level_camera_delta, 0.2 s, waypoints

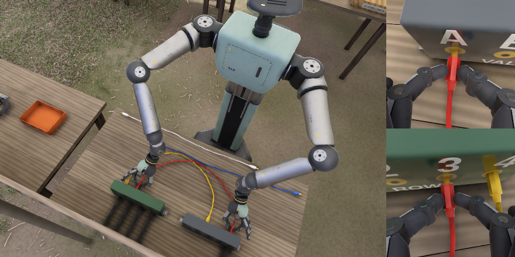R -196 1248 397, -41 75 -51, -87 -17 46, 8, tips 0 -16 144, 23 78 145, 0 10 146, -23 77 145. L 261 1248 195, -13 73 -67, -93 14 34, 8, tips 0 16 144, 23 -78 145, 0 -10 146, -23 -78 145. Base. Camera 2148, 5 86 50, 100 -6 0

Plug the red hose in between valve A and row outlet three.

R497499493500500500492t500522489i500500500m500467479r500500500 L497499494500500500492t500477488i500499499m500533479r500500500 B500500500
